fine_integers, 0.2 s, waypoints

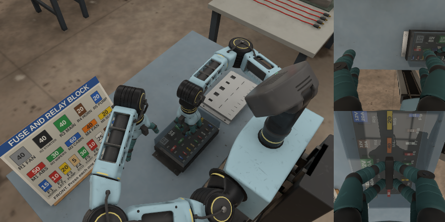R 335 -10 113, -3 0 -100, -100 -1 3, 7, tips 18 -11 130, 19 12 130, -19 11 130, -19 -12 130. L 379 203 254, 0 0 -100, 0 -100 0, 112, tips 19 66 131, 19 -66 131, -19 -66 131, -19 66 131. Base. Camera 19 456 1026, 39 -43 -82, -75 -66 -2
33481,-1013,11255,22160,-22006,-299,715,1827,-1147,12996,1857,1187,13018,-1857,1127,13044,-1857,-1212,12971,37891,20289,25379,31413,11,-27,11170,1856,6610,13104,1857,-6604,13106,-1857,-6605,13106,-1857,6614,13101,0,0,0

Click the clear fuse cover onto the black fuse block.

33516,-995,10611,22160,-22012,-277,0,1793,1067,11795,1857,-2197,10632,-1857,-2382,10668,-1857,2079,10782,37905,20295,25373,31420,13,-36,11170,1856,6610,13104,1857,-6604,13106,-1857,-6605,13106,-1857,6614,13101,-14,4,1
